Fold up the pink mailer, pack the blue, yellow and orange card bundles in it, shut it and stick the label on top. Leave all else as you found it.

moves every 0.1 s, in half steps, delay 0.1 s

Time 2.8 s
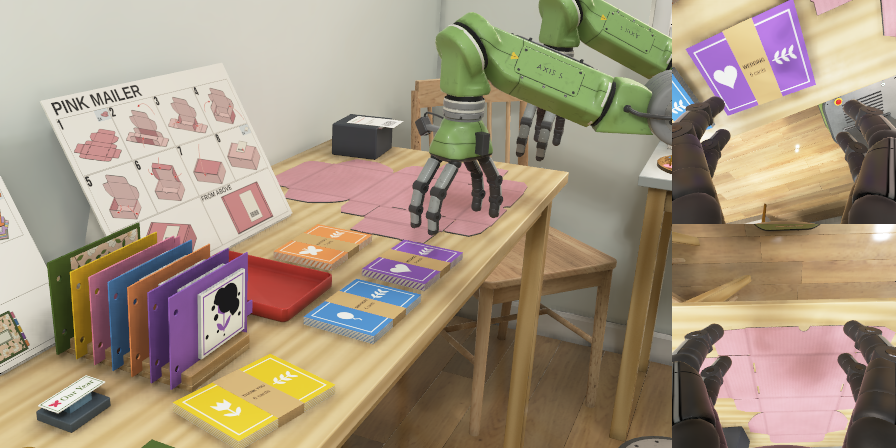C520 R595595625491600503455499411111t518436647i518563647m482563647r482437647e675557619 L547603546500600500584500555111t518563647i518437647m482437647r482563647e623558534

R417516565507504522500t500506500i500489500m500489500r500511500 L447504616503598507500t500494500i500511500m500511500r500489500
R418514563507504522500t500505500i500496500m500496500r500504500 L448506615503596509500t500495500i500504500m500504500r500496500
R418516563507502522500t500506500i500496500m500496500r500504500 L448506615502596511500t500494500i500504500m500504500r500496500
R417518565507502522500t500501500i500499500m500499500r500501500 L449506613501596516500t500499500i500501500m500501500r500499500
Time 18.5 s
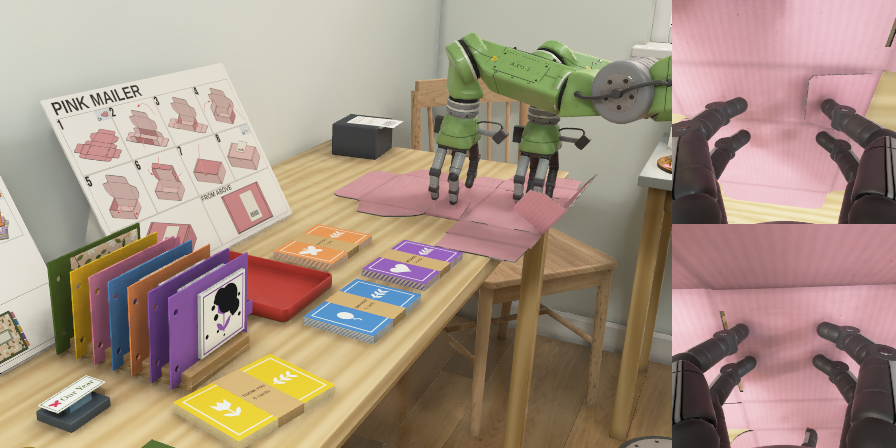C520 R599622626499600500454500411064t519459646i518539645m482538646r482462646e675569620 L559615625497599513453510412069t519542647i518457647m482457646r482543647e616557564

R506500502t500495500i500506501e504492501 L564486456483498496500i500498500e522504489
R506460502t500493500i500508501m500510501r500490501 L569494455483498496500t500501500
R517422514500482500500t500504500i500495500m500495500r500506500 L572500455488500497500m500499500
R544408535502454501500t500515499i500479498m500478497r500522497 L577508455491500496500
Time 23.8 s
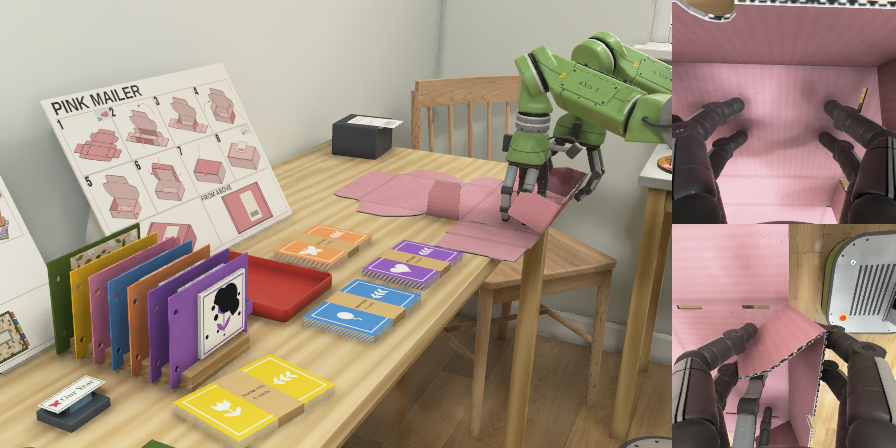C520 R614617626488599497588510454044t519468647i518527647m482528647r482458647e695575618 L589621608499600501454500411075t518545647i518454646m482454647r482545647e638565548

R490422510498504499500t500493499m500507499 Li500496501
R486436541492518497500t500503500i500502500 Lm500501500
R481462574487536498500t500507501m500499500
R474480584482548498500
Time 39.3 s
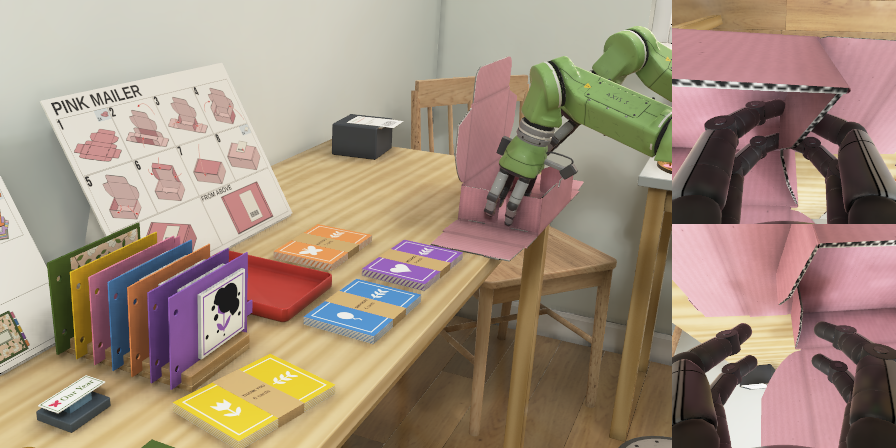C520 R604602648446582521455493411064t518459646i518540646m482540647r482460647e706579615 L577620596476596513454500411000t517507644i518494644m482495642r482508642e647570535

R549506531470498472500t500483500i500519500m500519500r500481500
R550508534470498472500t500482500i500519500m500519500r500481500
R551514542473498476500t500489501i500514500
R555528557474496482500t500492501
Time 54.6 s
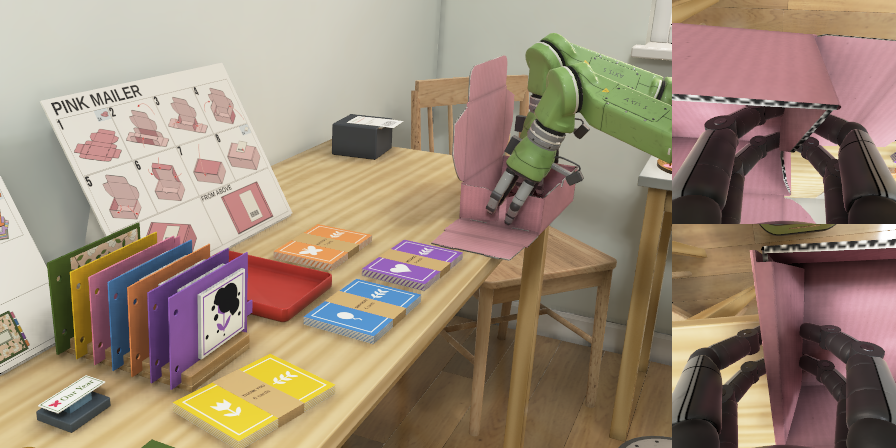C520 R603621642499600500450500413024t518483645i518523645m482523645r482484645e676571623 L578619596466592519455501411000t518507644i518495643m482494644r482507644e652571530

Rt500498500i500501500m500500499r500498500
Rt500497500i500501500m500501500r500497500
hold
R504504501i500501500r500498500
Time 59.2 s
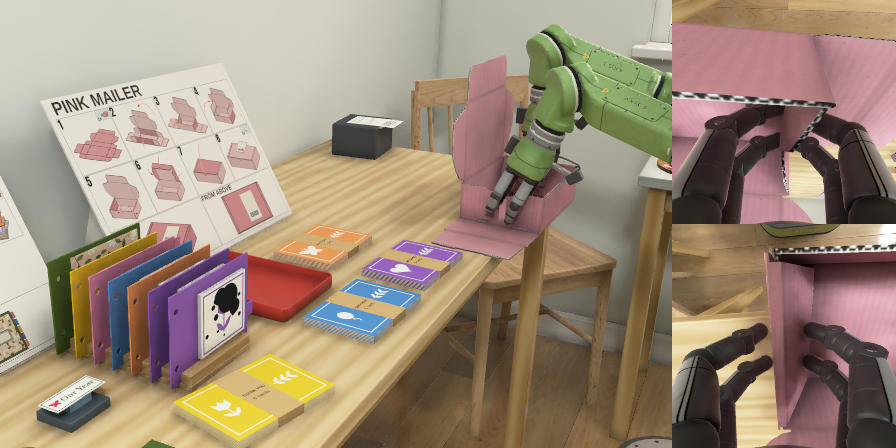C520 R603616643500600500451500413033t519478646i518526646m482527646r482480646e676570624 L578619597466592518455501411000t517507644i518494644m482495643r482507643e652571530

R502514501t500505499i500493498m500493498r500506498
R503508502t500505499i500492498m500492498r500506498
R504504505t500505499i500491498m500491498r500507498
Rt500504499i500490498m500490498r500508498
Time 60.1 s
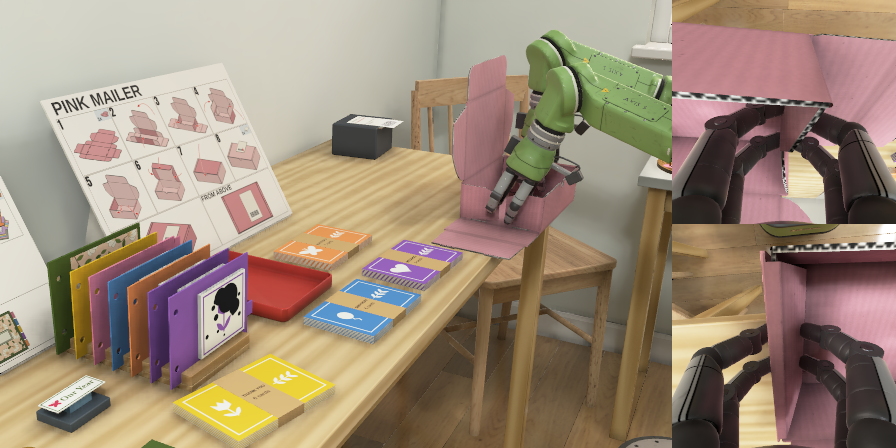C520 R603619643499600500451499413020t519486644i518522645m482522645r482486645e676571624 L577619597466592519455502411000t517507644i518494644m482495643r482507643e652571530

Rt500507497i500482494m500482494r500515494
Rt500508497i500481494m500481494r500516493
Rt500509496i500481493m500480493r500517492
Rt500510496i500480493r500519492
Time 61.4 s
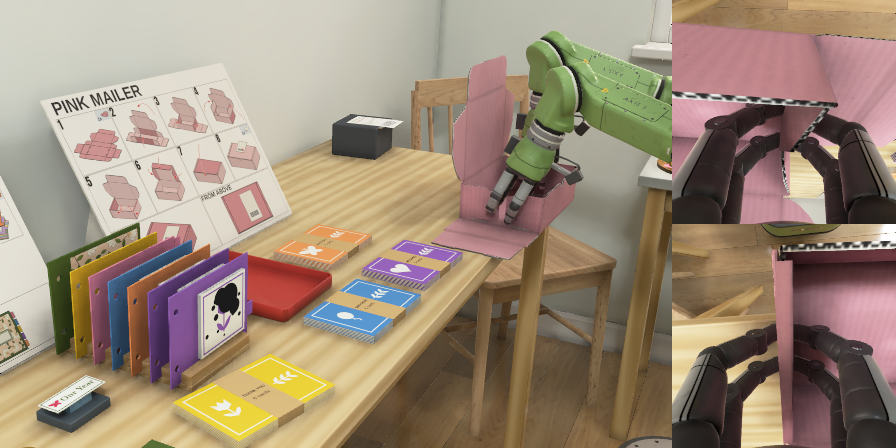C520 R604619643500600500450500413004t519492643i518511643m482512643r482492643e677571624 L578619597466592518455501411000t517507644i518494644m482495643r482507643e652571530

R501496498491500506500t500516492i500477488m500476488r500528484
R501494498486500510500t500517491i500475487m500475487r500528483
R501494498483500510500
R502496501485500507500i500474486m500474485r500528482
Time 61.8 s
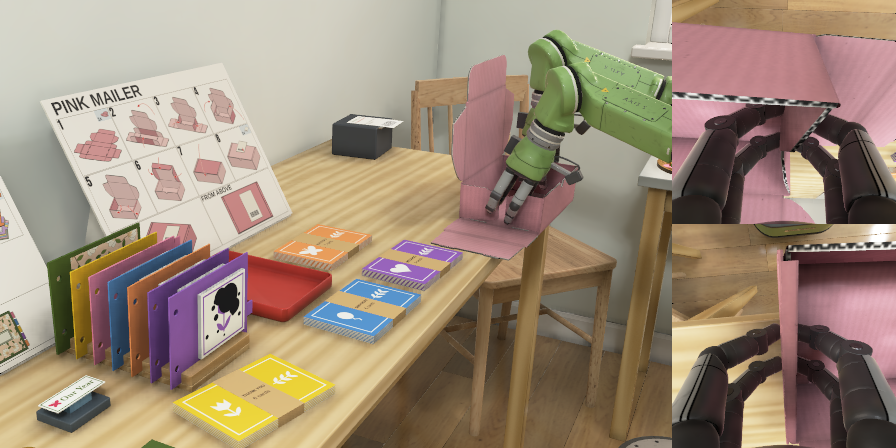C520 R604619643497600495450494413004t519492643i518512643m482512644r482493643e678572624 L577619597467592518455501411000t517507644i518494644m482495643r482507644e652571530

R500496500492500504500
hold
R501498498
hold
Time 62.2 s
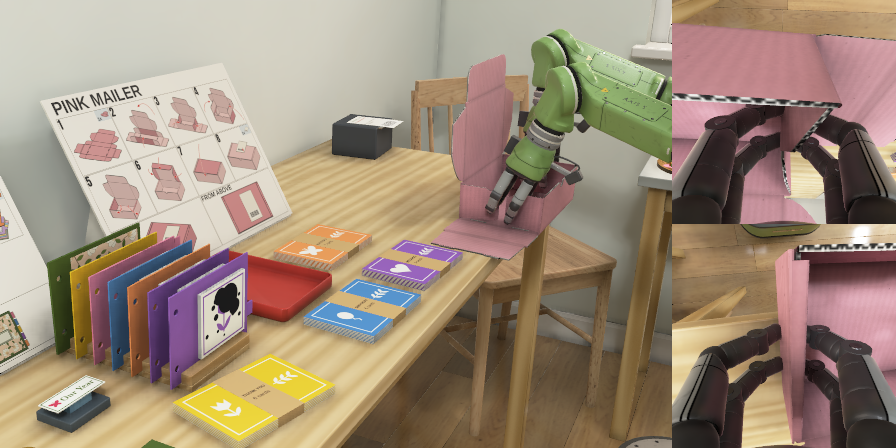C520 R603618643493599489451487414003t519493643i518512644m482512644r482493643e678572625 L577619596467592518455501411000t517507644i518494644m482495643r482507644e652571530

hold
R501504498508500496500
R501510498516500491500
R499516497518500491500
R501522498516500491500t500512494i500479489m500479489r500521488
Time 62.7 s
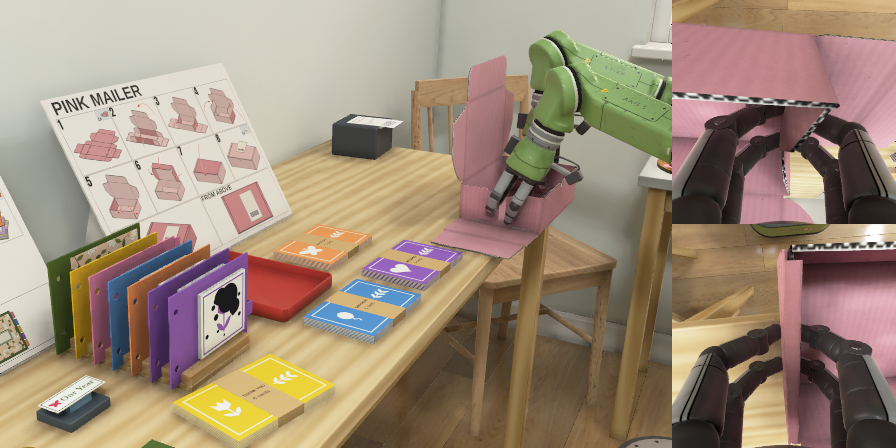C520 R604619643497600495450495413003t519493643i518512644m482512644r482493643e678572624 L577619596466592518455501411000t517507644i518494644m482495643r482507644e652571530

R501522498510500492500t500504498i500493497m500493497r500508497
Rt500499500i500501501m500500501r500500501
Rt500499500i500502501m500501501r500499500
Rt500499500i500502501m500502501r500499500
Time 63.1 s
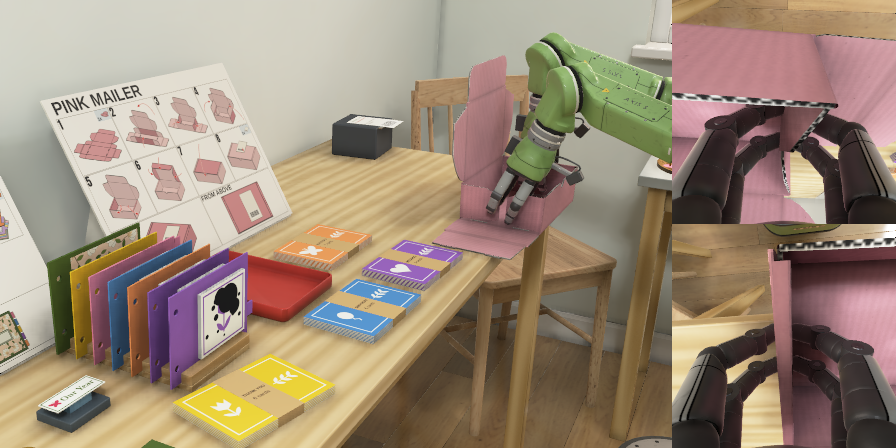C520 R603620643500600502450502413005t519491643i518512643m482513643r482492643e676571623 L578619596466592518455501411000t517507644i518494644m482495643r482507644e652571530

Rt500498500i500502500m500502500r500498499
Rt500493501i500506501m500507501r500492501
Rt500485502i500514502m500514502r500484502
R502502501t500487502i500517502m500517502
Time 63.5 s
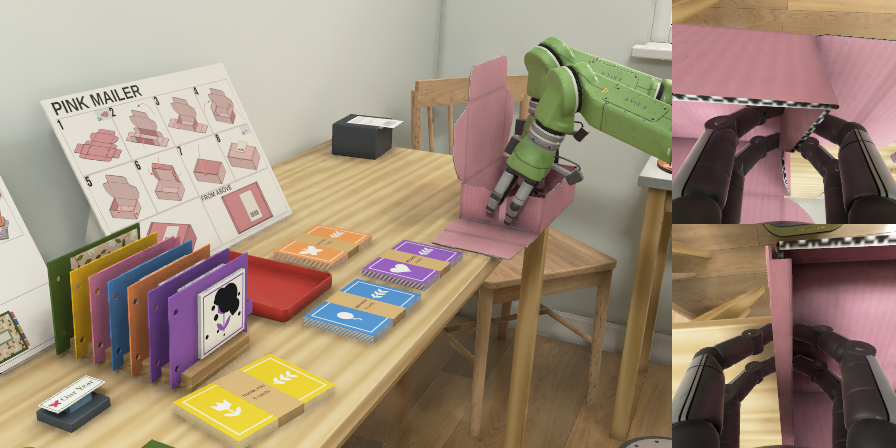C520 R604622643501600502450502413013t519486644i518515644m482516644r482487644e676572623 L578619596466592518455501411000t517507644i518494644m482495643r482507644e652571530

Rt500491502i500518502m500518502r500490502
Rt500496501i500515502m500515502
Rt500498501i500512502m500512502r500498501
R501500498i500510502m500509502
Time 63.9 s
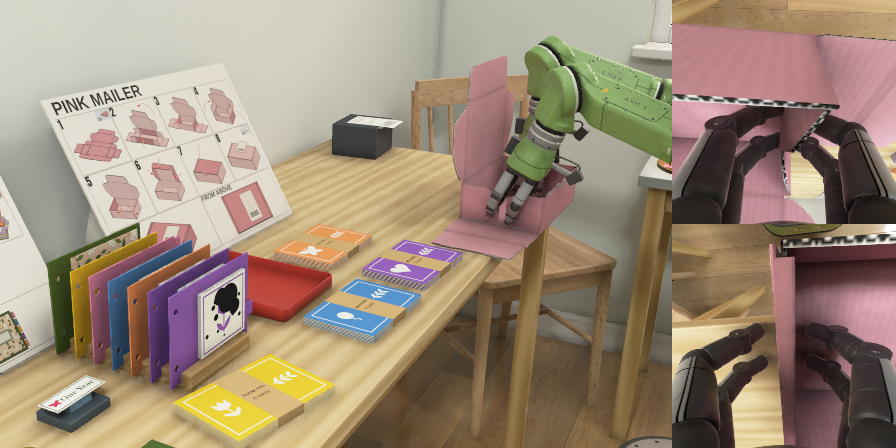C520 R604621644500600501450501413039t519475646i518529645m482530645r482475646e676572623 L578619596466592518455501411000t517507644i518494644m482495643r482507644e652571530

R501478498499500502500i500508502m500507502
R503458499i500504502
R503462499499500502500i500494500m500494500
Ri500490499m500490499
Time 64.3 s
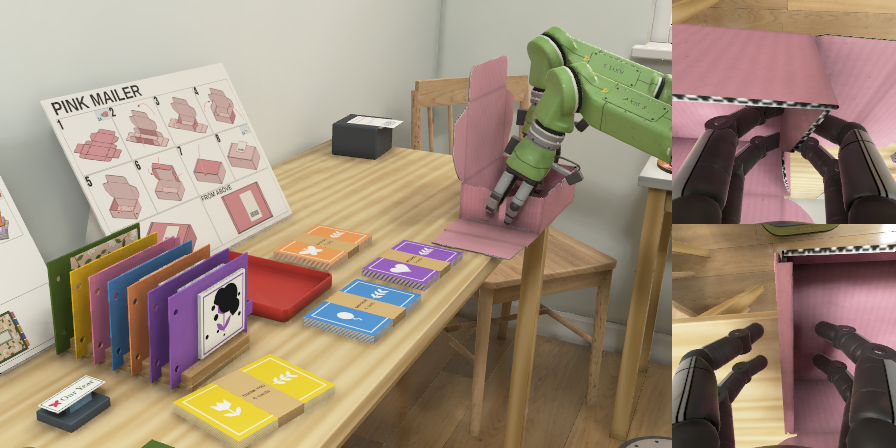C520 R604616644499600501450500413048t519474646i518537648m482537647r482474646e677571624 L578619596467592518455501411000t517507644i518494644m482495643r482507644e652571530

Ri500490499m500490499
hold
R500492500t500502500i500498500m500498500r500502500
R498452499498498499500t500501500i500498500m500498500r500501500
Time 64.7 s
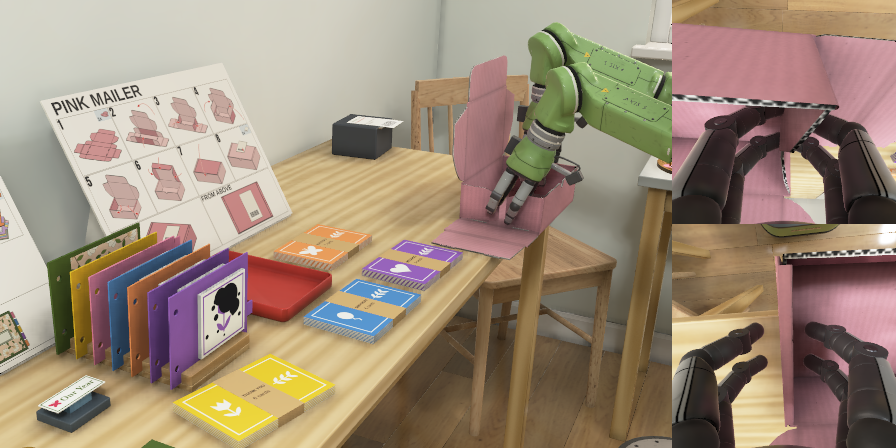C520 R604615643499600500450500413038t519474646i518527647m482528647r482474646e676570624 L578619596467592518455501411000t517507644i518494644m482495643r482507644e652571530

R499418502498496499500t500507498i500490497m500490497r500510497
R505436513t500502500i500498500m500498500r500502500
R513476523t500504499i500494499m500494499r500505499e500478507
R512506518499500497500t500511497i500485496m500485496r500515496e505490503 Le500502500
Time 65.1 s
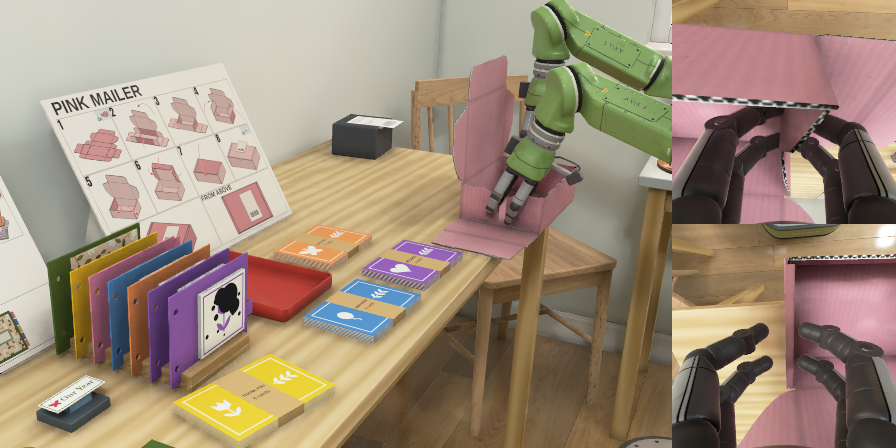C520 R604604645500600500452500412028t519478646i518522646m482522645r482480645e675564624 L578619596467592518455501411000t517507644i518494644m482495643r482507644e652571530

R504518508t500499501i500500501m500500501r500498501
R502524501
R502522501i500510503m500510503
R503524499i500511503m500511503
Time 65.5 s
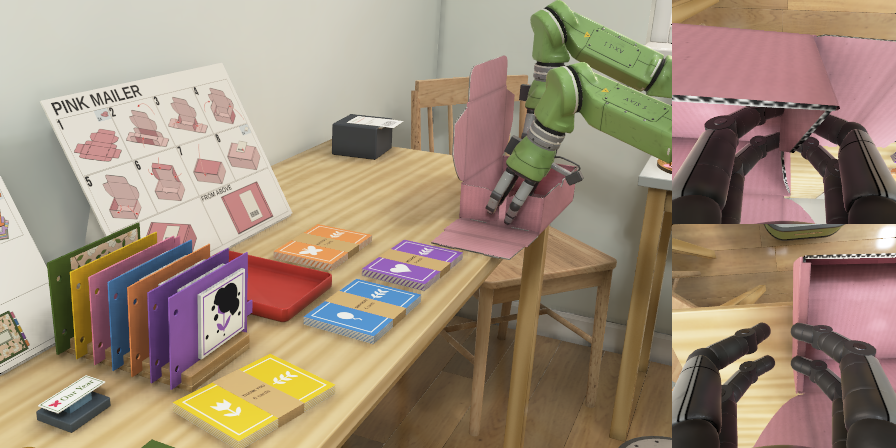C520 R605605647500600499452500412018t519480646i518514644m482514644r482482645e675563625 L578619596466592518455501411000t517507644i518494644m482495643r482507644e652571530

Ri500512504m500513504
Ri500514505m500514505
Ri500516506m500516506
R501520498i500517506m500517506
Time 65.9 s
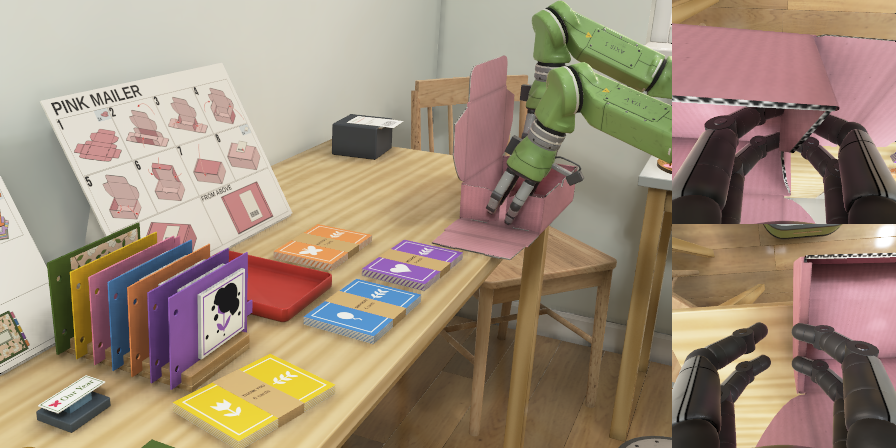C520 R605606647499600499452499412022t519477647i518515643m482515643r482478646e675564625 L578619596466592518455501411000t517507644i518494644m482495643r482507644e652571530

R499504494i500518506m500518506
R496488488i500519506m500519506
R490492476i500518505m500518505 Lt501480488m500528482
R485504468t500503500i500504502m500504502r500502500
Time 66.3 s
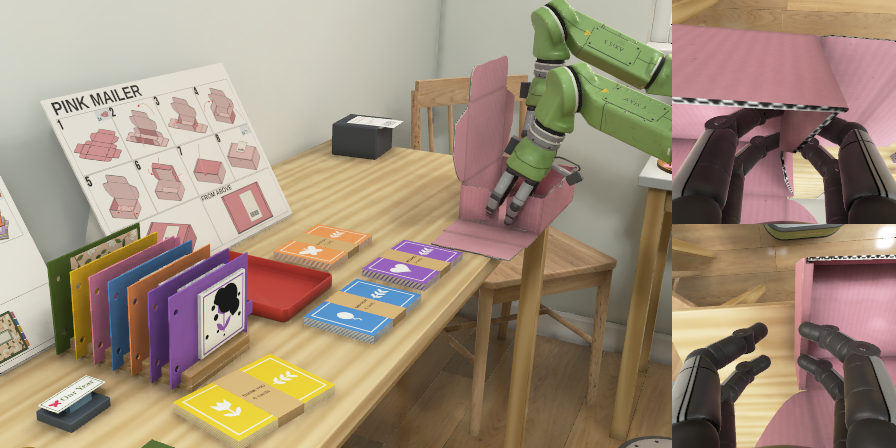C520 R605604646500600499452499412035t519477647i518528649m482527649r482478646e675563625 L578620596467593518455501411000t517507644i518494644m482495643r482507644e652571530

R490532479t500505500i500489498m500489498r500505500
R498558492t500506500i500486497m500485497
R504572501i500488498m500488498r500505500
R503568502t500504499i500491497m500491497r500505499
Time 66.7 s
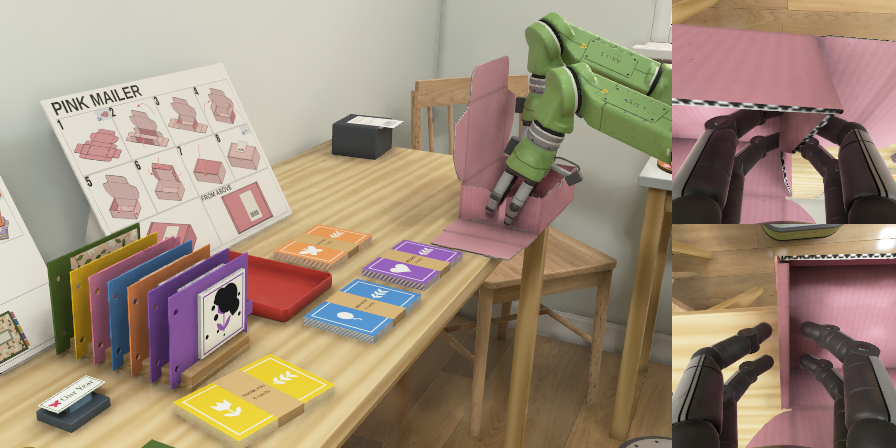C520 R603613643501600500452500412024t519482647i518522648m482521648r482482646e674566624 L577620596467592518455501411000t517507644i518494644m482495644r482507644e652571530

R502544501t500510496i500484494m500484494r500514495
Rt500501500i500498500m500498500r500501500
Rt500498501m500502501
Rt500500501i500499500m500498500r500501500
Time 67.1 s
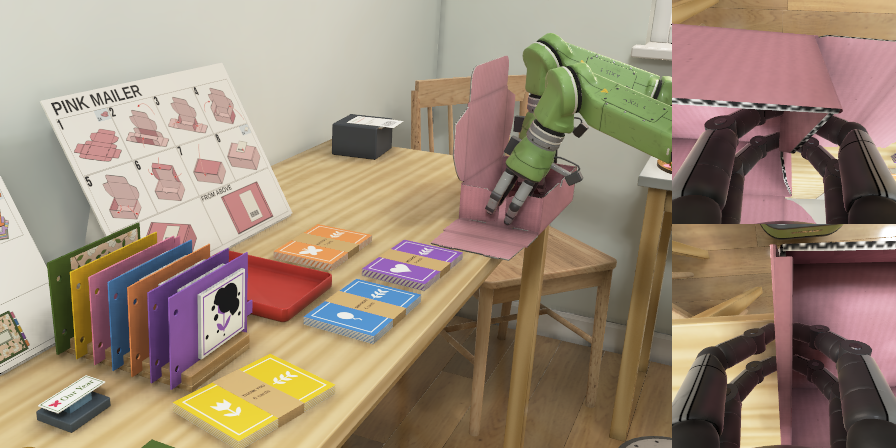C520 R603620643501600499452500412008t519489645i518512645m482512645r482489644e676571624 L577620596467592518455501411000t517507644i518494644m482494644r482507644e652571530

Rt500512495i500482492m500482492r500518492
Rt500523488i500468482m500468482r500532482
Rt500523487i500467480m500467479r500532480
Rt500520488m500468480r500531481 Lt501485491i500522487m500522487r500477487
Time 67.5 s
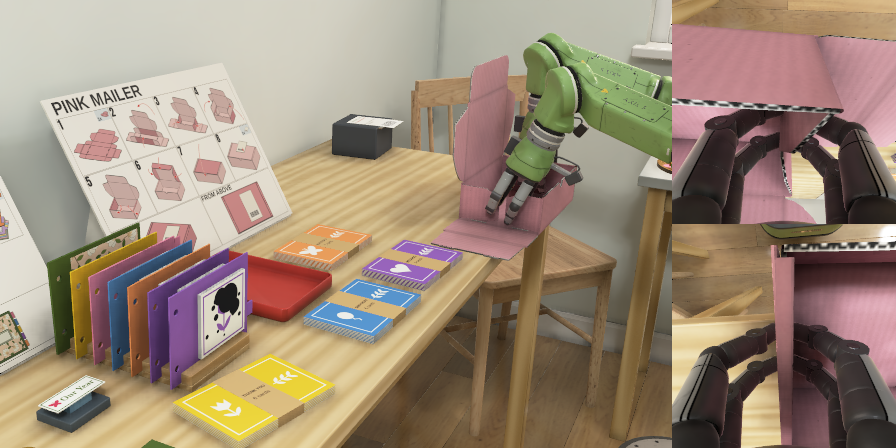C520 R603620643501600500452500412003t519491644i518510645m482510645r482491644e676571624 L577620597467592518455501411000t517507644i518494644m482495644r482507644e652571530

Rt500520489 Lt500495498i500508497m500508497r500492497
Lt500501500i500499500m500499500r500500501
Lt500501500r500501500
Lt500501500i500498500m500499500r500502500
Lt500502500i500498500m500499500
Lt500506500i500492500m500493500r500506500
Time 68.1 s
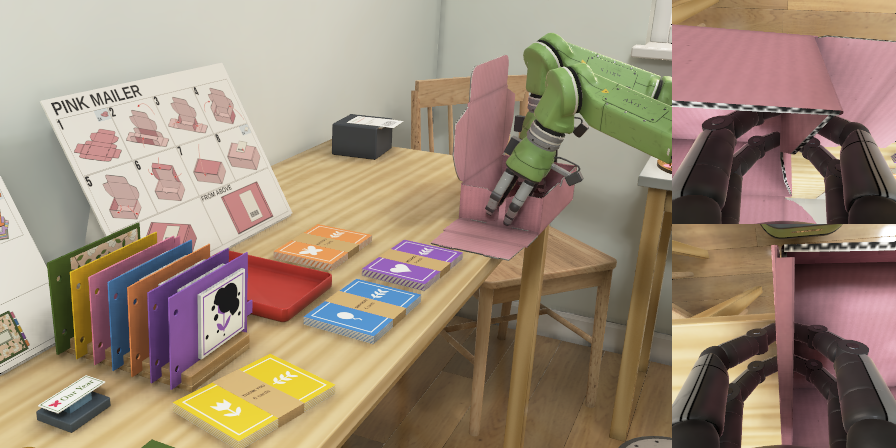C520 R603620643501600500452500412003t519491644i518510644m482510644r482491644e676571624 L577620596466592518455501411001t517510644i518492644m482492644r482509644e652571530

Lt501513501i500486501m500487501r500511501
Lt501515503i500483503m500488502r500512502
Lt502515503i500484503r500508502
L502496497t501511503i500487503
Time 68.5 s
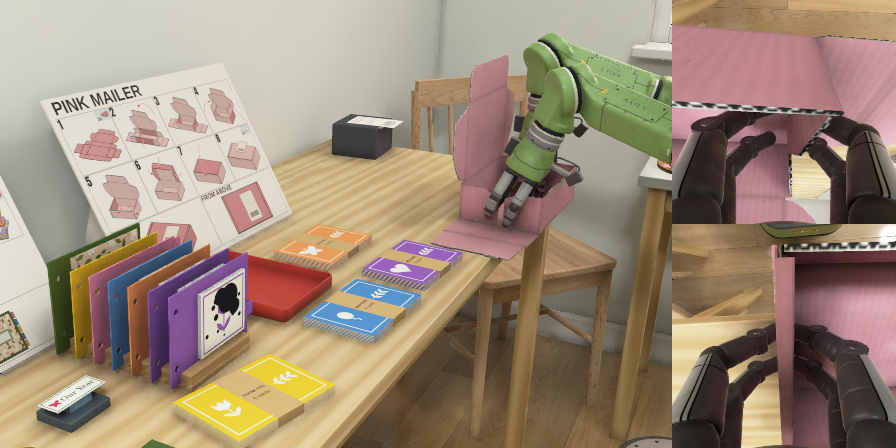C520 R603620643501600500452500412003t519491644i518510644m482510644r482491644e676571624 L577620597466592518455501411019t518518644i518483644m482482645r482518645e652571530

L506466495t501509503m500498501
L509428494t500507501i500492501m500494500r500506500
L511400495t500506499i500494499m500488500r500511500
L512400493t500509499i500491499m500484500r500516500
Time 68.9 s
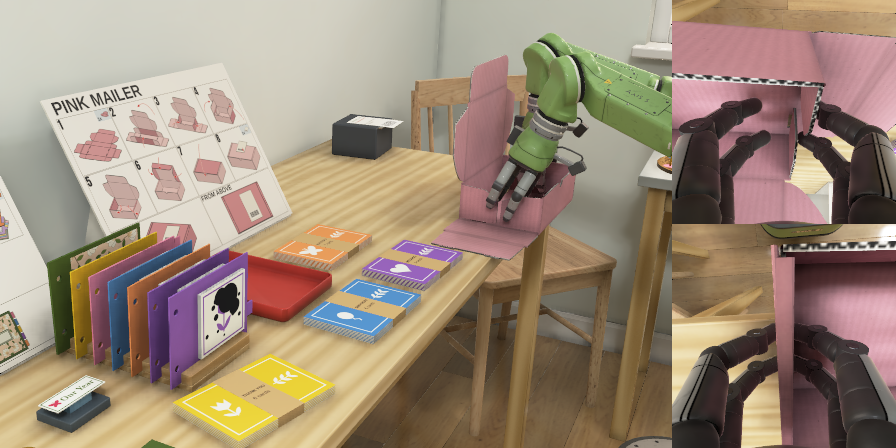C520 R603620643501600500452500412003t519491644i518510644m482510644r482491644e676571624 L578613596466592518455501411043t519529648i518470647m482478646r482522646e652569530

R504498498500496500500 L508434496t500513499i500488499m500481500r500518500
R504500498500492500500 Lt500516500i500484500m500481500r500519500
L500496500t500517500i500482500m500481500r500519500
Rt500515493i500476487m500475487r500524487 Lt500518500i500481500m500481500r500519500
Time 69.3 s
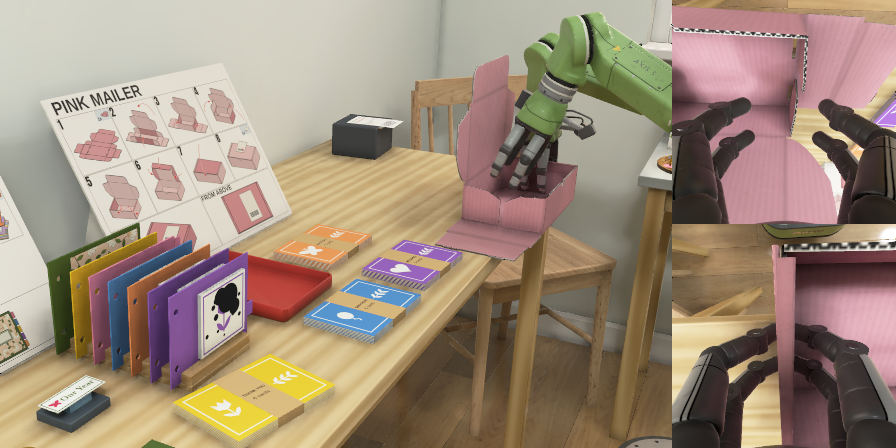C520 R603620643501600500454500411003t519491644i518510644m482510644r482491644e676571624 L580599595466592519455501411068t519543646i518458646m482459647r482541647e652565531

Rt500505498i500491497m500491497r500509497 L501498498t500517500i500481500m500481500r500519500
Rt500499500i500501500m500501500r500499500 Lt500515500i500482500m500482500r500518500
Ri500501500
Rt500499499i500502499m500501499r500499499 Lt500507500i500494500
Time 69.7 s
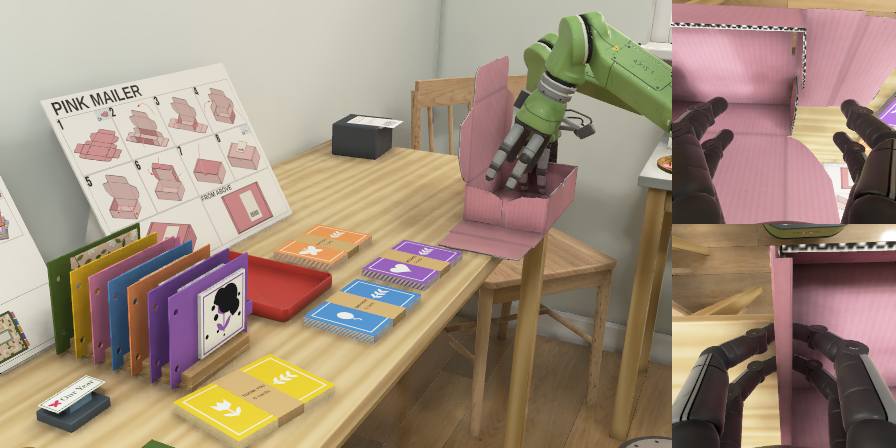C520 R603620643501600500455500411005t519490645i518511645m482511645r482490645e676571624 L580599595467592518455501411113t519564647i518435647m482436647r482565647e651565531

Rt500498499m500502499r500499499
Rt500494500i500506500m500506500r500494500
Rt500487501i500512501m500513501r500486501 Lt499500500
Rt500488502i500511502r500487502
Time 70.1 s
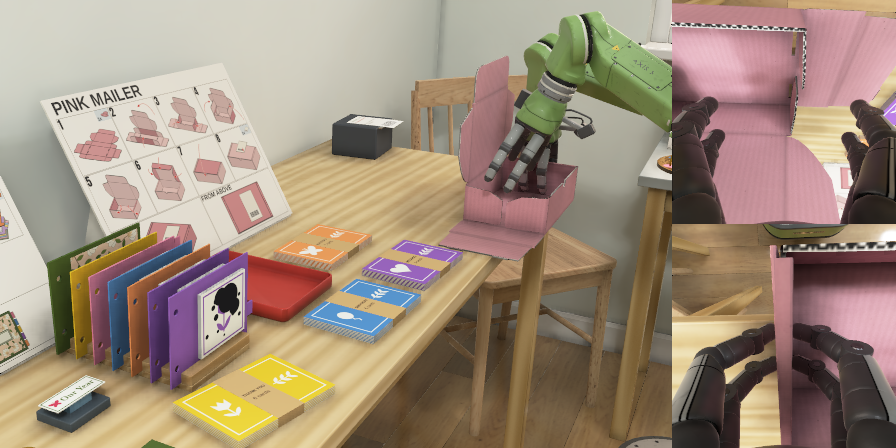C520 R603620643501600500455500411011t519487644i518514645m482514645r482488644e676571624 L580599595467592518455501411126t519571647i518429647m482429647r482571647e651565531

hold
Rt500496501i500504501m500503501
Rm500501501r500498501
R499498497502498501500t500496501i500504500m500503501r500496501 L501498496499500497500
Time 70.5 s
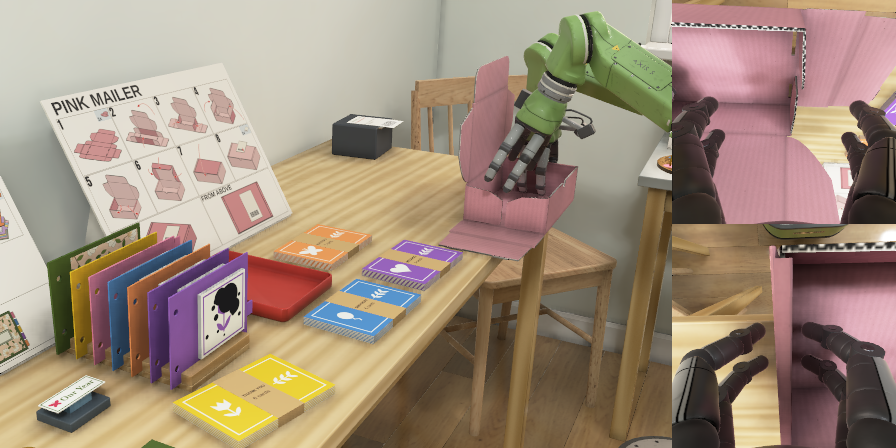C520 R603620643501600500455500411034t519475646i518525646m482526646r482475646e676571624 L580599595467592518455501411126t518571647i518429647m482429647r482571647e651565531

R490494490506498499500t500491500i500509500m500509500r500491500 L495500475501502488500
R482492483511500495500t500488500i500512500m500512500r500488500 L488500453500504478500
R483494479 L484502438500506471500
R487502479 L482502437499506470500
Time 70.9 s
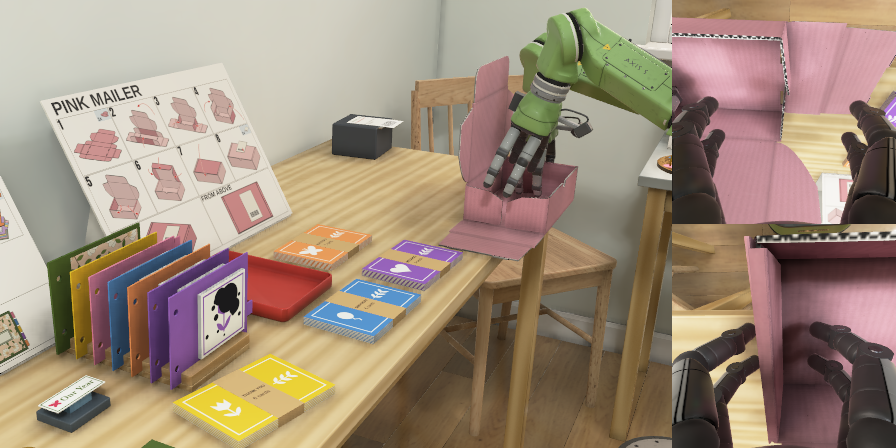C520 R601619641503600504455505411053t519465646i518534647m482534647r482466646e674570623 L578599589477595519453506412126t518571647i518429647m482429647r482571647e651564531

R495514489 L484502438499504470500
R499522497 L486500439499504470500
R503518499 L486500439499504470500
L485502444498506472500
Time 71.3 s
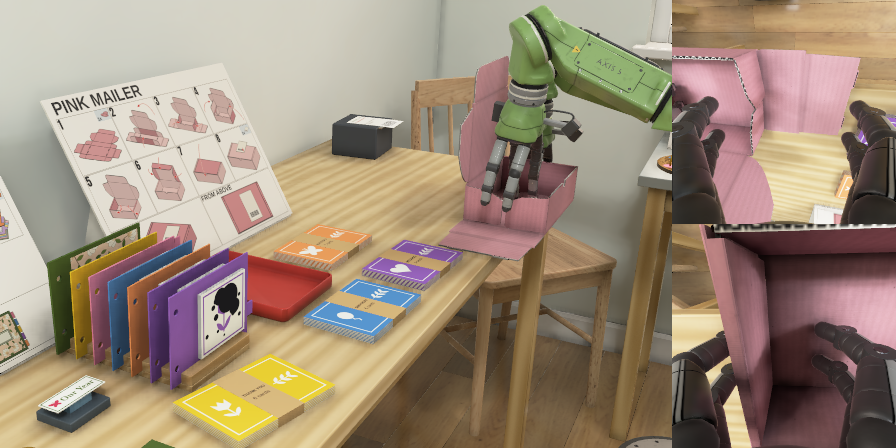C520 R599621639502600504455505411058t519462646i518536646m482536646r482463646e673570622 L575600576499598520453517414126t518571647i518429647m482429647r482571647e645559533

Ri500502501m500502501 L489502466498504482500
R504514501i500503501m500503501
hold
Ri500504502m500504502 L502500501
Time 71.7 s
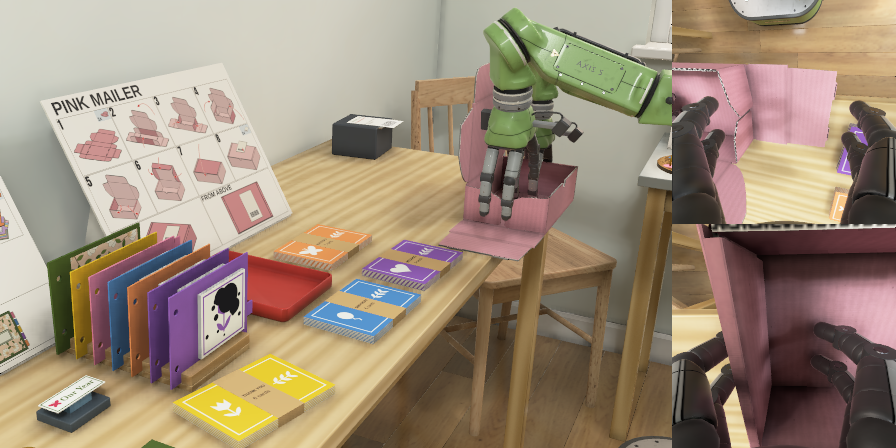C520 R599621638501600503456504411058t519462646i518536646m482536646r482462646e673571623 L574600569511598519453522415126t518571647i518429647m482429647r482571647e639555534

Ri500505502m500505502 L499504494t500501500i500499500m500499500r500501500
L492522463505498496500
L484542431512498493500
Ri500505501m500505501 L480552412516498491500
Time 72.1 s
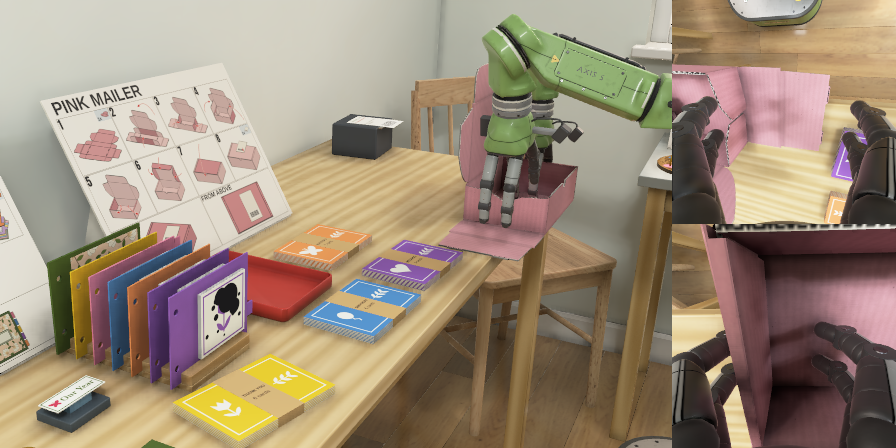C520 R599621639501600503455503411059t519462646i518537646m482537646r482462646e673571623 L573603564512597521454525415126t518572647i518428647m482428647r482572647e639556533

Re501502498 L480552409517498492500e482528480
Rm500506501 L480554409516498491500
Ri500506501 L480554412515498493500
Ri500506502 L482558420515498493500
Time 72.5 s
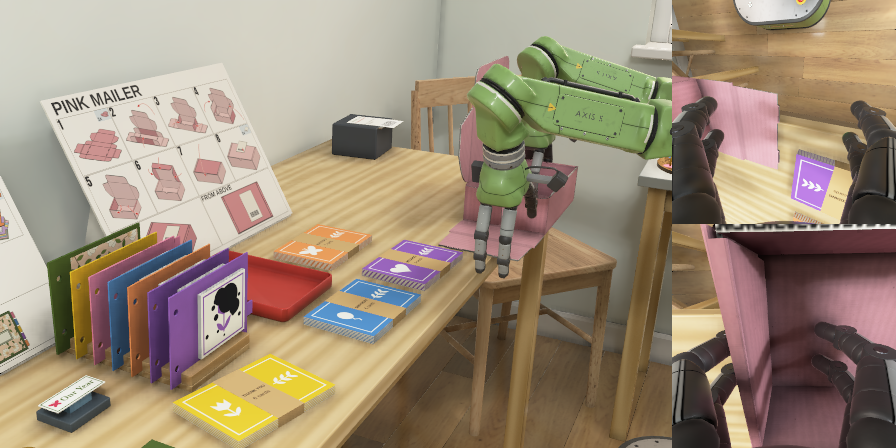C520 R599621639501600503455503411059t519462646i518537646m482537646r482462646e673571623 L569614546518592534457538418126t518572647i518428647m482428647r482572647e635561529

Ri500507502m500507502 L484566431515498493500
L490578457512498493500
L499588484512500493500
L511588515511500495500
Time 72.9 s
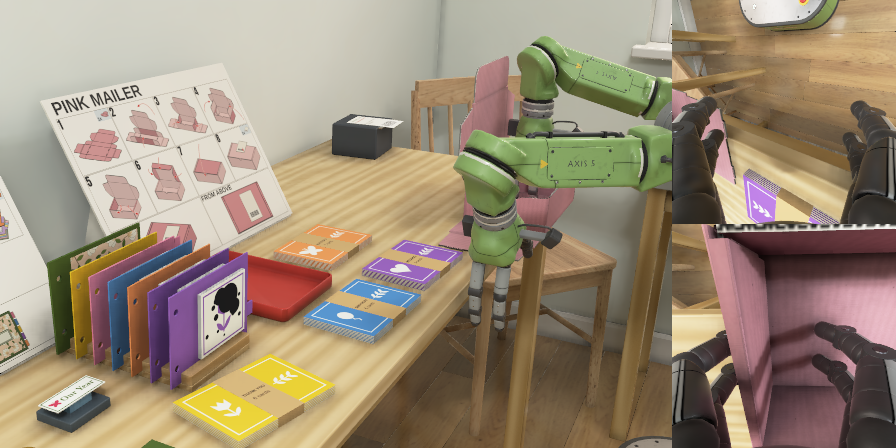C520 R599621639501600503455503411059t519462646i518537647m482537647r482462646e673570623 L567629534523587544460550423126t518572647i518428647m482428647r482572647e627565524

Ri500508501m500508501 L519576540508500496500
L533558566507500497500
L539536575507500497500t500498500i500502500m500502500r500498500
Ri500509501m500509501 L533490559507498497500t500495501i500507502m500507502r500493502
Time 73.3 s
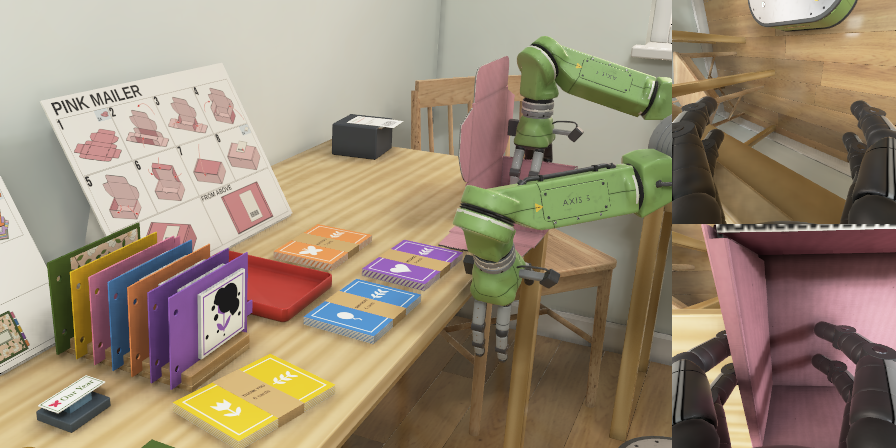C520 R599621639501600503456504411059t519462646i518537647m482537647r482462646e673570623 L572644543527582550462557427126t518572647i518428647m482428647r482572647e627571524

L516444533507498497500t500498500i500502500m500501500r500499500
Rm500509501 L509426518506500499500t500499500i500502500m500501500r500498500
L509432518t500492502i500513503m500512503r500488503
Ri500509501 L510438521t500481504i500528504m500528504r500472504
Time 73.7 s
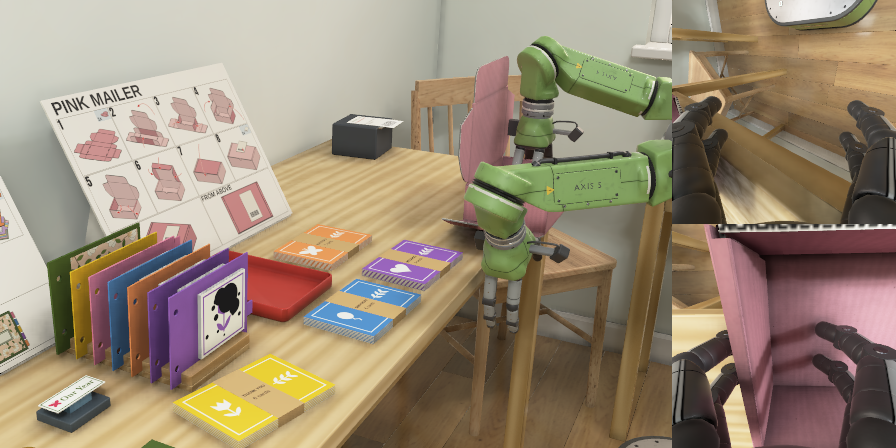C520 R599621639501600503455504411059t519462646i518537646m482537647r482462646e673570623 L576634550527580554463560429121t518569647i518432647m482432648r482568647e633569527

L511440522t500478503i500532503m500532503r500468503
Rm500509501 L512444525t500476500i500535498m500535498r500464498
L512446528497502501500t500483498m500523496
L513450533495504504500t500512496i500479496m500476495r500521496
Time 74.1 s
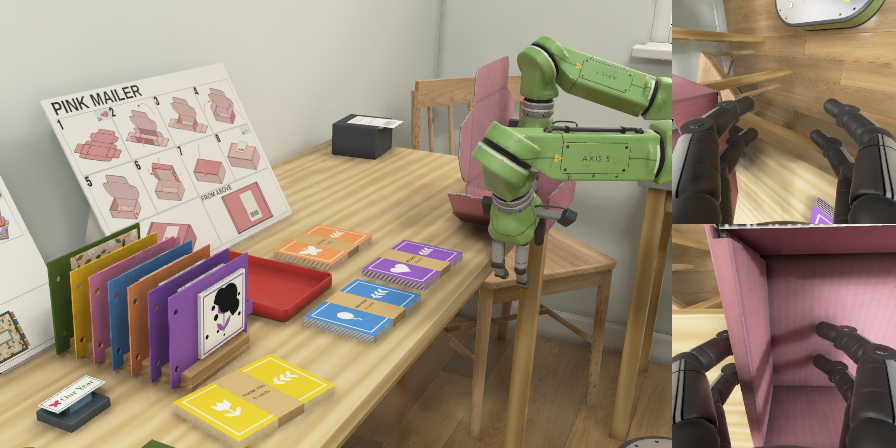C520 R599621639501600503455504411060t519462646i518538646m482538647r482462646e673570623 L578621555527580553463560429058t518543650i518468650m482470650r482532650e637564528

L511454537493506507500t500505498i500484498m500477496r500516498
L500460543493512510500t500509498i500479498m500468495r500521498
Ri500509501 L487466551495514511500t500496499i500497498m500485495r500503498
Rm500509500 L476474556497510508500t500504499i500493499m500483496r500507499
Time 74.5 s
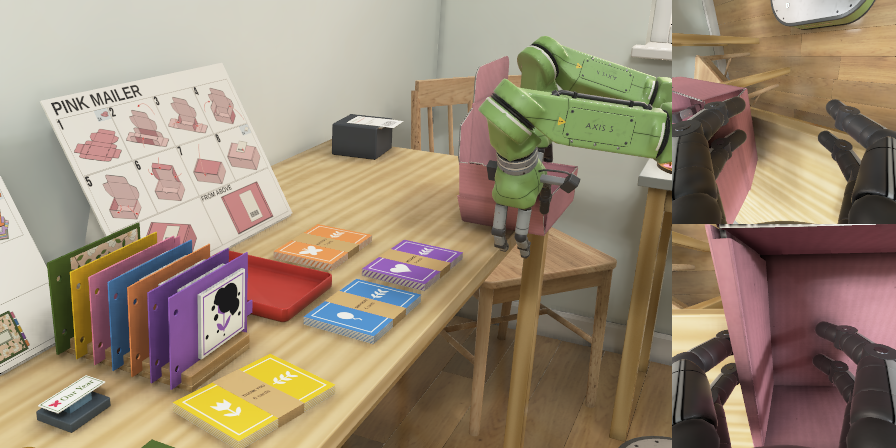C520 R599621639501600503455504411060t519462646i518538646m482538647r482462646e673570623 L579612563525585547455553428078t518548647i518454647m482449646r482546647e641561530

L471478557498502503500t500503499i500497499m500490497r500503499
L471482557497494498500t500503500i500497500m500494499
Ri500510502m500508501 L476484556496488495500t500497500i500502500m500504502r500498500
L489486551497486493500t500495500i500504500m500510503r500497500
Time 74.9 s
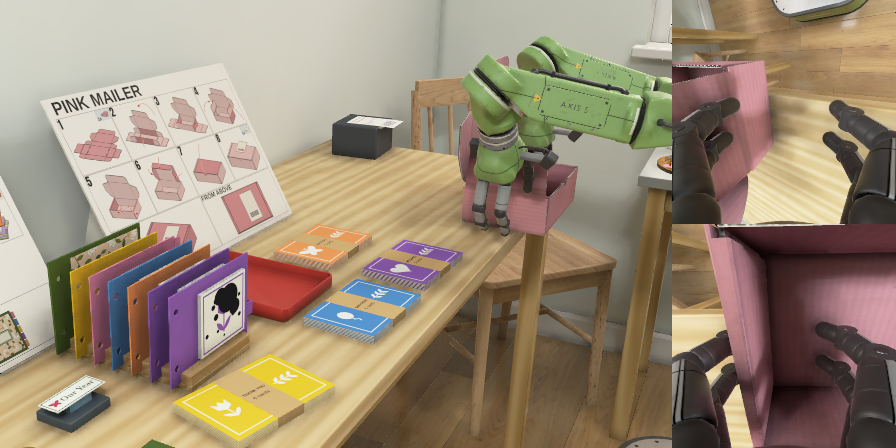C520 R599621639501600503455504411059t519462646i518537646m482540646r482462646e673570623 L573608575524586544454550427085t518551646i518450646m482440643r482550646e635559533

Rm500507501e501502498 L501486544498490496500t500490500i500513500m500520503r500488500e495502511
Rm500506501 L510488538497494501500t500482499i500525498m500529500r500475498
Rm500505501 L516494537493498503500t500481498i500527496m500527498r500472496
L520498538491500503500t500475494i500533491m500532492r500466491
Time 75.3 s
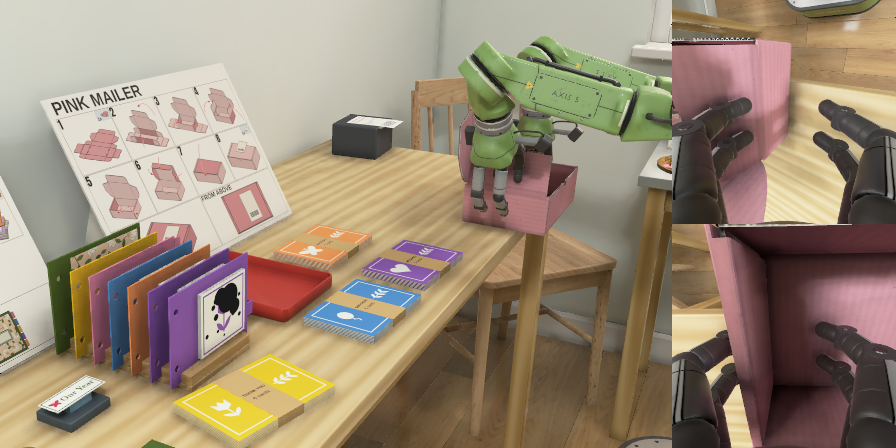C520 R599621639501600503456504411059t519462646i518537647m482541646r482462646e673570623 L573605584522587544460549423054t518536646i518467646m482466646r482534646e632559535

Rm500504501 L521498541492500504500t500504501i500491502m500491502r500508502
Ri500511501m500503501 L515500527495500504500t500512503i500481504m500479504r500518504
Lt500516504i500473506m500469506r500523505
Rm500503501 Lt500507501i500476503m500473503
